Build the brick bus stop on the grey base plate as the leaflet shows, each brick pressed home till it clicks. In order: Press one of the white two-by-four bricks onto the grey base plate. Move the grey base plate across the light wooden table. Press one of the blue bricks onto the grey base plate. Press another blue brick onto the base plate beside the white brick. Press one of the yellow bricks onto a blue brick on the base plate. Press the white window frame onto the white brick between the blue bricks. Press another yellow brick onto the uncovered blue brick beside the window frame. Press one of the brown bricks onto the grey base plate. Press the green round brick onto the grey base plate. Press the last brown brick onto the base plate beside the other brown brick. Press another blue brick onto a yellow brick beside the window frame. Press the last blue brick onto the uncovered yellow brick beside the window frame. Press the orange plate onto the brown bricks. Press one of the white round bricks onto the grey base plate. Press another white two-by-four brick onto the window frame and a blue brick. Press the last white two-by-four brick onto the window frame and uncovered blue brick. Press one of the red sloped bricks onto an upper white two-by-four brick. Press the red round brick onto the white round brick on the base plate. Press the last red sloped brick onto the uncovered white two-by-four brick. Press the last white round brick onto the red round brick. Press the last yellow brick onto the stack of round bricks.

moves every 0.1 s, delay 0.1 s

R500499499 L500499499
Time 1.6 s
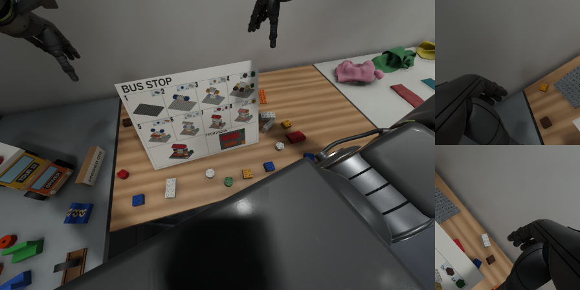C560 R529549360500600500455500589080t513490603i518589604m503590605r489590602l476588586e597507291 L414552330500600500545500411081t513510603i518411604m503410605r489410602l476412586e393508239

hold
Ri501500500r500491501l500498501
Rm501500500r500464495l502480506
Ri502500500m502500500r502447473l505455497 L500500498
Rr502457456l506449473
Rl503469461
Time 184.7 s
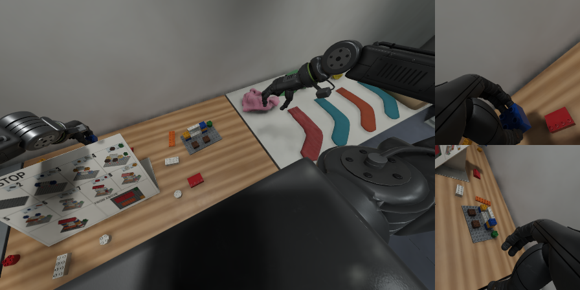C560 R548593340500600500408500540044t513510604i520567605m505567605r492534556l482533550e618541277 L385614319500600500549500413026t511479604i520441606m505440605r491464547l482465543e375546227

L577507532e524504559
L577507532e529506560
L576507532e533507558
L576507533e539509559
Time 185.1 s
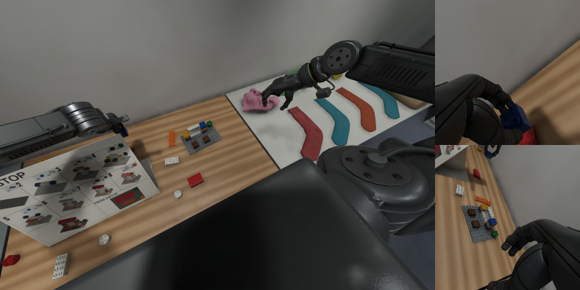C560 R548593340500600500408500540044t513510604i520567605m505567605r492534556l482533550e618541277 L409617329500600500550500413026t511479604i520441606m505440605r491464547l482465543e381547245

L576506533e544510557
L576507533e550510555
L576507532500499499500t504477492i499514496m499512495
L575510531
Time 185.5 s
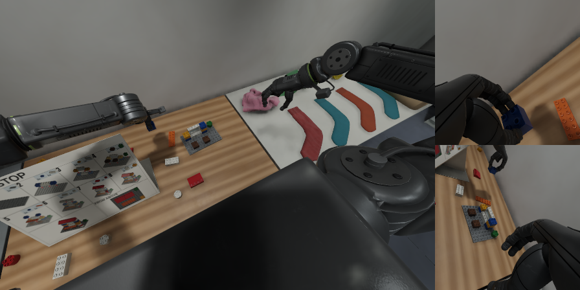C560 R548593340500600500408500540044t513510604i520567605m505567605r492534556l482533550e618541277 L433619341500600500550500413026t511479604i520441606m505440605r491464547l482465543e395550263

L568523528
L557538524e558530532
L538554515501500500500e546537520
L521563508e536540510
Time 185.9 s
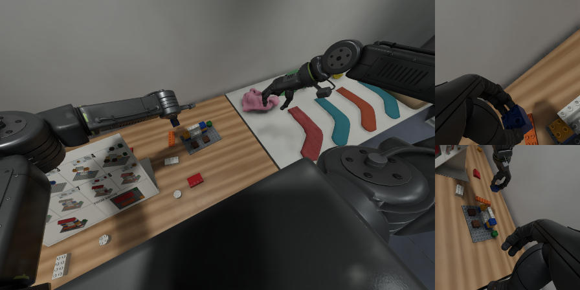C560 R548593340500600500408500540044t513510604i520567605m505567605r492534556l482533550e617542276 L453627350500600499551499414026t512480604i520441605m505441605r491464547l482465543e412557277

L508560502e524538503
L502549499e517530500
L499531498
L499516498
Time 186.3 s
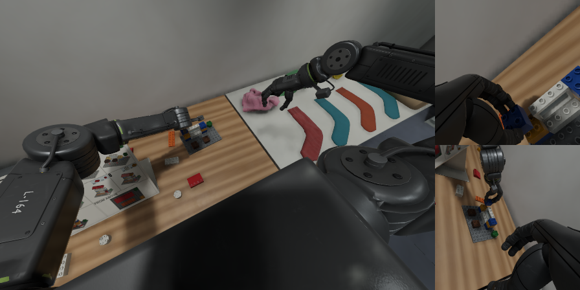C560 R547593340500600500408500540044t513510604i520567605m505567605r492534556l482533550e617541276 L457644351500600499551499414026t512480604i520441605m505441605r491464547l482465543e422568279

hold
hold
hold
hold
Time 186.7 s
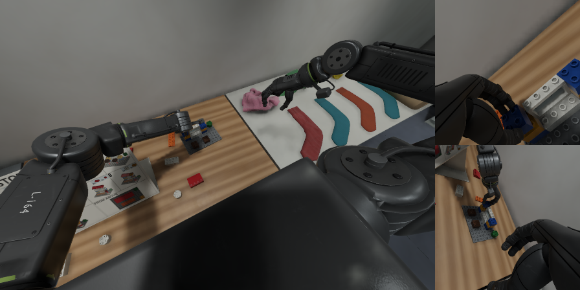C560 R547593340500600500408500540044t513510604i520567605m505567605r492534556l482533550e617541276 L457648351500600500551500414026t512480604i520441605m505441605r491464547l482465543e423570279

hold
hold
hold
L499498498
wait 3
L502501500502499500500
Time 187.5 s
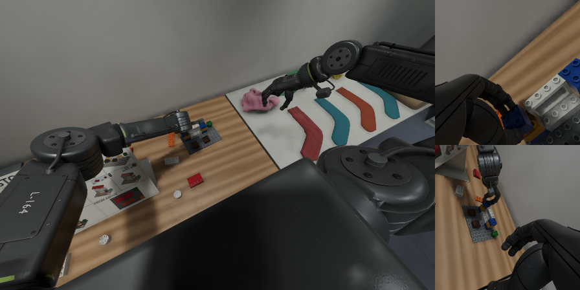C560 R547593340500600500408500540044t513510604i520567605m505567605r492534556l482533550e617541276 L457647351500600500551500414026t512480604i520441605m505441605r491464547l482465543e423570279

L505502500503498500500
L505502500503498501500
hold
hold
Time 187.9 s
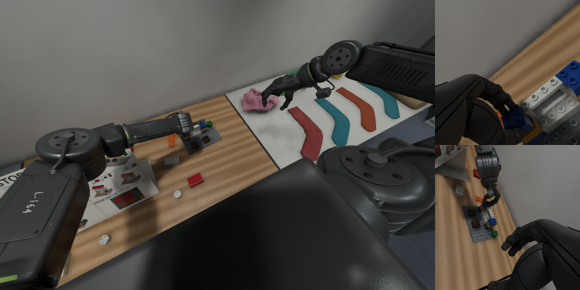C560 R547593340500600500408500540044t513510604i520567605m505567605r492534556l482533550e617541276 L458648351499600502552502415026t512480604i520441605m505441605r491464547l482465543e424571279

L500500499e500507497
Le500509497
L499502499
L499504499
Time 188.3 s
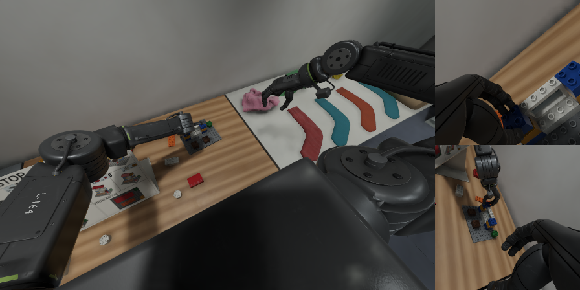C560 R547593340500600500408500540044t513510604i520567605m505567605r492534556l482533550e617541276 L458648352499600503552503415026t512480604i520441605m505441605r491464547l482465543e424573279

L499506498
L500505498
hold
hold
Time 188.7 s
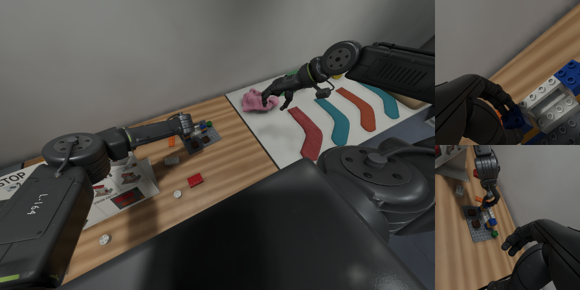C560 R547593340500600500408500540044t513510604i520567605m505567605r492534556l482533550e617541277 L458649352499600503552503415026t512480604i520442605m505441605r491464547l482465543e424574279

hold
L500507498t503470489i498517495m500514495
L500509498t503468488
Li498518494
L500507498
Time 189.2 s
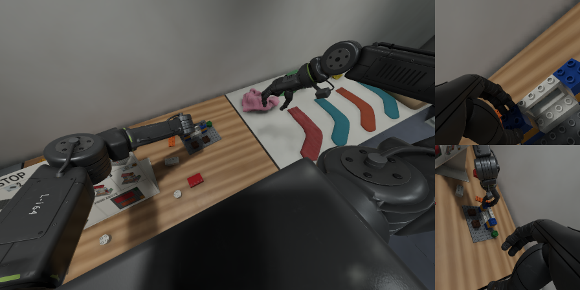C560 R547593340500600500408500540044t513510604i520567605m505567605r492534556l482533550e617541277 L458650352499600503552503415026t512480604i520442605m505441604r491464547l482465543e425575279

hold
hold
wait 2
L499502498t503475492i498513496m500511496
L499500499t501491498i499505499m500504499
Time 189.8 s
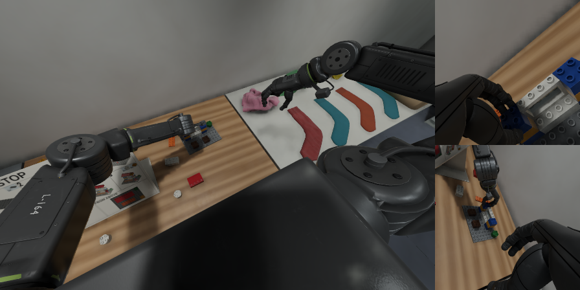C560 R547593340500600500408500540044t513510604i520567605m505567605r492534556l482533550e617541277 L458650352499600503552503415026t512480604i521442605m505441604r491464547l482465543e425575279

Lt500501500i500499500m500499500
Lt500501500i500499500
Lt500501500i500498500m500498500
L499497498t500501500i500498500m500498500
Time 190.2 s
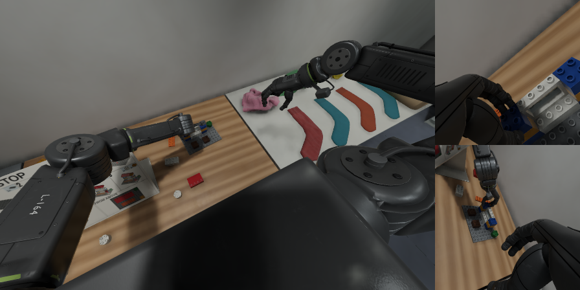C560 R547593340500600500408500540044t513510604i520567605m505567605r492534556l482533550e617541277 L458650352499600503552503415030t512482604i521440605m505440605r491464547l482465543e425575278

L498487497t500506500i500495500m500494500r500501501l500500501
L496475495500501500500t500508500i500493500m500493500l501502502
L491461488500503500500t501506500i499495500r500501505l501502504
L485451481500505500500t501502500m500498500r500501504l500501503
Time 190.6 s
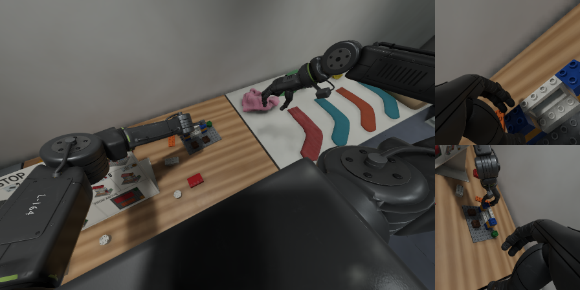C560 R547593340500600500408500540044t513510604i520567605m505567605r492534556l482533550e617541276 L457648351499600503552503415040t512487604i521435605m505434605r491465548l482466544e423573278

L478443474500507500500l500500502e453461485
L473439470500509500500m500500501r500500504l500500501e449456479
L471438467499510500500r500500504l500500501
L470438466499510500500l500500501
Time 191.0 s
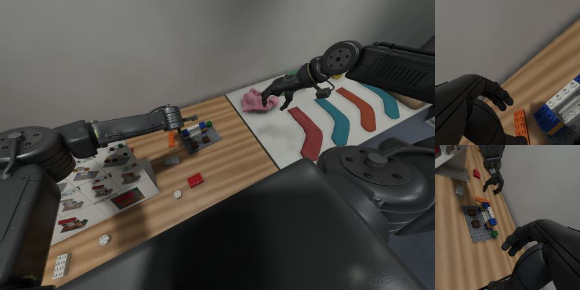C560 R547593340500600500408500540044t513510604i520567605m505567605r492534556l482533550e617541276 L452631345499600503546503411044t513489604i520433605m505432605r491466552l482467547e409563274

L470437465499510500500l501500501
L470437465499509500500l501500501e459460461
L470439464499509500500l501500501e462460457
L468442462499509500500l500500502
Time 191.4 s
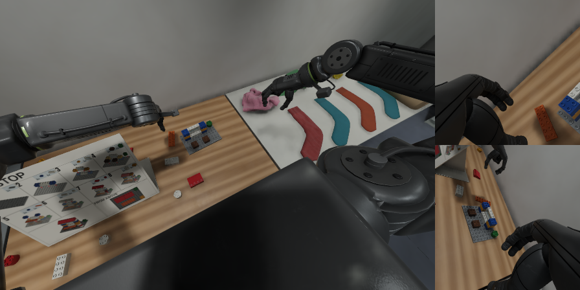C560 R548593340500600500408500540044t513510604i520567605m505567605r492534556l482533550e618541276 L444614336499600503538503408044t513489604i520433605m505432606r491466555l482467548e395550264

L464450457499510500500
L459460452499510500500
L454474447499510500500
L451486444499510500500e470498422
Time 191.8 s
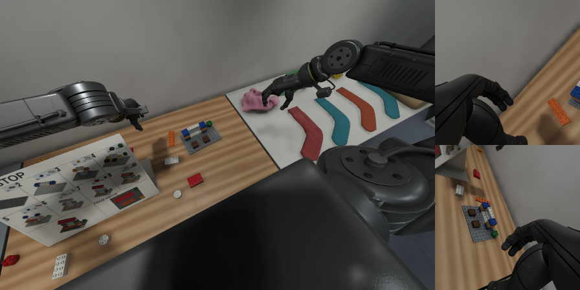C560 R548593340500600500408500540044t513510604i520567605m505567605r492534556l482533550e618541276 L432595323500600503527503404044t513489604i520433605m505432606r491466555l482467550e383540247

L449494442499510500500
L450498442499510500500
L450498442499509500500
L450495442499509500500
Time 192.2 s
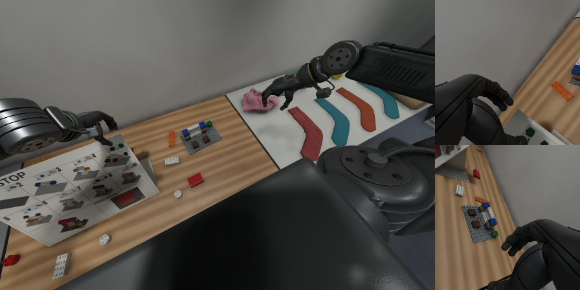C560 R548593340500600500408500540044t513510604i520567605m505567605r492534556l482533550e618541277 L417592306500600502517502401044t513489604i520433605m505432606r491466555l482467550e374541221

L450488443499509500500
L452479445499510500500
L455469448499510500500
L458461451499510500500
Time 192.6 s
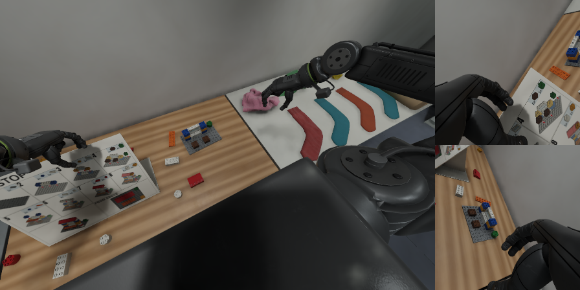C560 R548593340500600500408500540044t513510604i520567605m505567605r492534556l482533550e618541277 L401589288500600502507502400044t513489604i520433605m505432606r491466555l482467550e375547194

L459456453499509500500
L460454454499510500500
L462455456499509500500
L465457459499509500500
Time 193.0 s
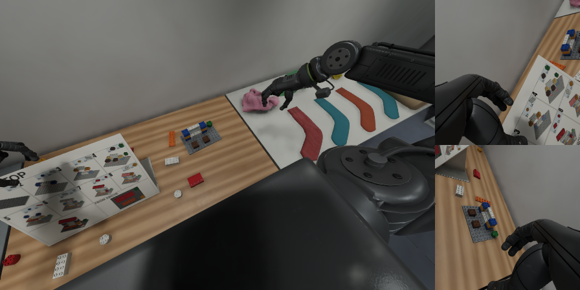C560 R548593340500600500408500540044t513510604i520567605m505567605r492534556l482533550e618541277 L388577274500600501497501400044t513489604i520433605m505432606r491466555l482467550e380550178

L471464466499507500500
L478472473
L486482483500503500500
L493490490
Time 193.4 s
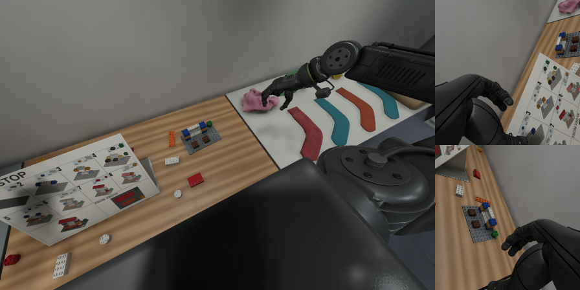C560 R548593340500600500408500540044t513510604i520567605m505567605r492534556l482533550e618541278 L378565263500600500489500401044t513489604i520433605m505432606r491466555l482467550e383552173

hold
hold
L500499499
hold
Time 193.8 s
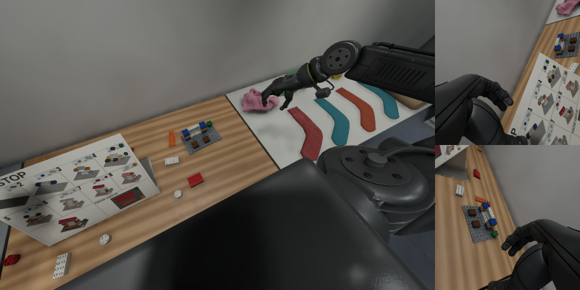C560 R548593340500600500408500540044t513510604i520567605m505567605r492534556l482533550e618541277 L376563260500600501487501401044t513489604i520433605m505432606r491466555l482467550e383552172

hold
hold
L501500499
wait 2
Ri500501500
Rt500495501i498507501m499491496
Rt500488501i496514501m499478484
Rt500482499i495516499m499472468
Rt500484498i495514497m500481465
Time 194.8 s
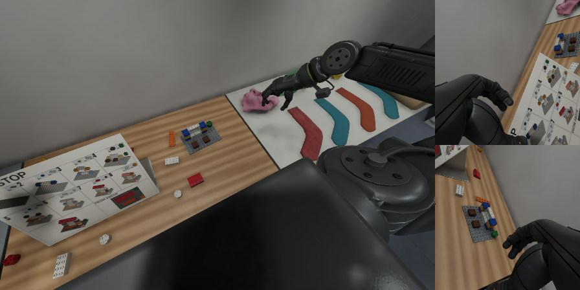C560 R548593340500600500408500540048t513505605i518575607m505556600r492534556l482533550e618541277 L376563260500600500488500401044t513489604i520433605m505432606r491466555l482467550e383552172

Rm501491475
Rm501497492
Rm501499496
hold
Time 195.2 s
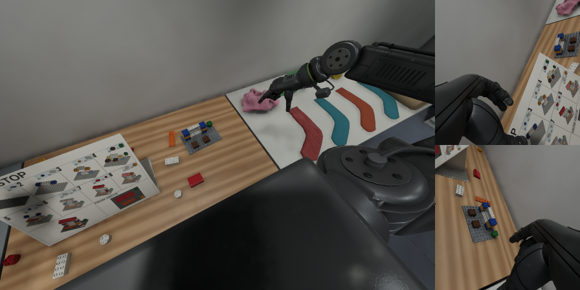C560 R548593340500600500408500540060t513490603i514589604m505537565r492534556l482533550e618541277 L376563260500600500488500401044t513489604i520433605m505432606r491466555l482467550e383552172

R501502499 L501502500e499505503
R501507499 L501507500e500510503
R500516499e500516500 L501516499e499519502
R500524499e500522501 L501524499e500525501
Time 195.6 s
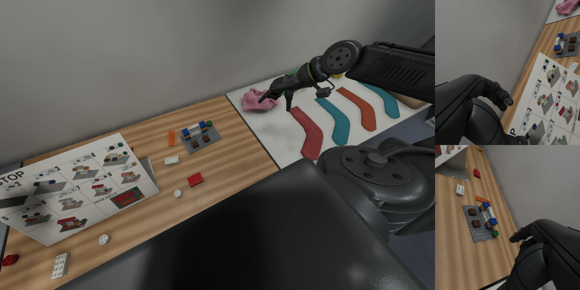C560 R548593340500600500408500540061t513489603i513589604m506536563r492534556l482533550e618541277 L377562261500600500488500401044t513489604i520433605m505432606r491466555l482467550e383552173

R500531499e500525501 L500531499e501528498
R500531499e500525501 L500531499e501527499
R500528499e500524501 L500528499e500525498
R501525499e500524500 L501525499e500524500
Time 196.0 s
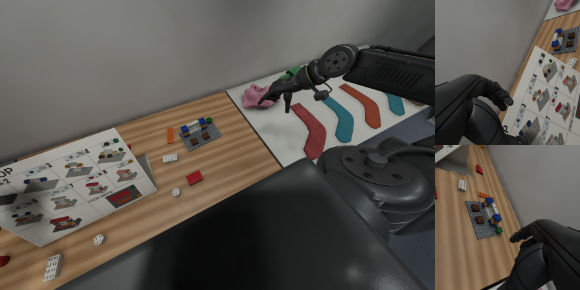C560 R548595340500600500408500540061t513489603i513589604m506536563r492534556l482533550e618541278 L376565260500600500488500401044t513489604i520433605m505432606r491466555l482467550e383553172

R501524499e500524500 L501524499e500524500
R501522499e500524500 L501522499e499523501
R501523499e500524500 L501522499e500523501
R500521499e500523500 L501521499e500522501
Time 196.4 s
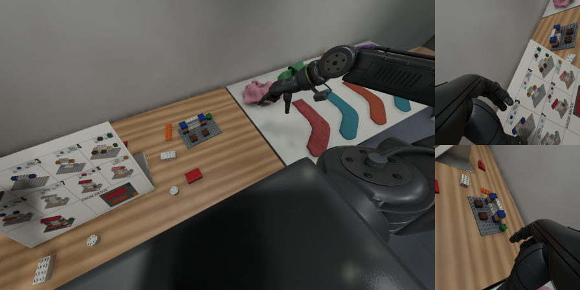C560 R548596340500600500408500540061t513489603i513589604m506536563r492534556l482533550e618541278 L377565260500600500488500401044t513489604i520433605m505432606r491466555l482467550e383553172

R500520499e500522500 L500520499e499521501
R500514500e500522499 L500515499e498520503
hold
hold
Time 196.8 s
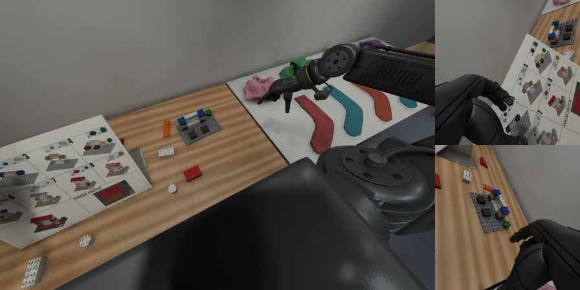C560 R548594340500600500408500540061t513489603i513589604m506536563r492534556l482533550e618541278 L377563260500600500488500401044t513489604i520433605m505432606r491466555l482467550e383552172

hold
hold
hold
R490503500500498500500t500505501i499490499
R477505501500497500500t500509500i499484492
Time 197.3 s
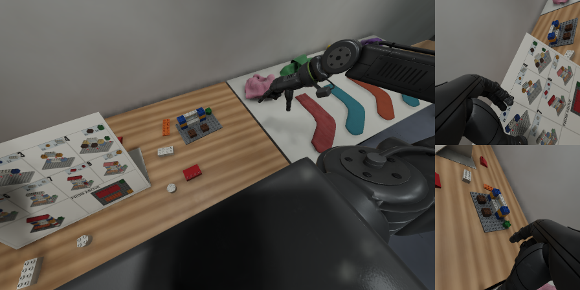C560 R548593341500600500408500540060t513489603i513589604m506536563r492534556l482533550e618541278 L377562260500600500488500401044t513489604i520433605m505432606r491466555l482467550e383553173

R460508503500494500500t500512496i500484488
R447511505500493500500t500513489i501490489
R437513506500491500500t500512487i500497494
R431514507500491501500t500508494i500499499
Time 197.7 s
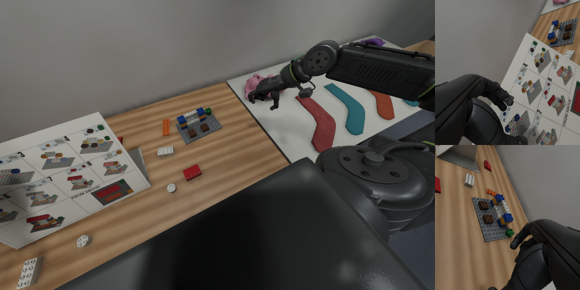C560 R535596342501600500406501534034t513505597i513569592m506536563r492534556l482533550e615545287 L377562260500600500488500401044t513489604i520433605m505432606r491466555l482467550e383553173

R428514507501490501500t500508501i501491498m500500498r500500498l500500499
R427514506501490501500t500502498i500499500m499500500r500499500l500499500e455532558
R426514506501490501500t500504497i500495499m500500499r500500499l500500499
R426514506501490500500t500498496i499504500m500500501r500500501l500500501
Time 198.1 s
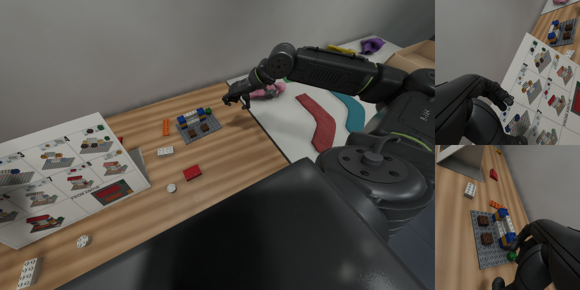C560 R516600344500600499403500525024t513513594i514564591m505536562r492534555l482533550e604555305 L377562260500600500488500401044t513489604i520433605m505432606r491466555l482467550e383553173

R426514506501490500500
R427514507501490500500
R427515507501490501500t500499500
R427515507501490501500
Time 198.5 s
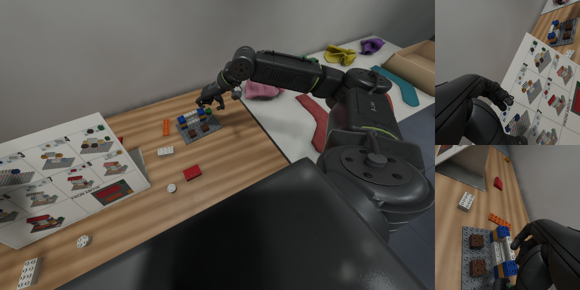C560 R490605346501600500401501513028t513511590i513567591m505536563r492534556l482533551e586564321 L377562260500600500488500401044t513489604i520433605m505432606r491466555l482467550e383553172

R427515506500490501500e430515524
R427514506500490500500e427512519
R427514507501490500500e425509514
R428516507501490501500e424509508
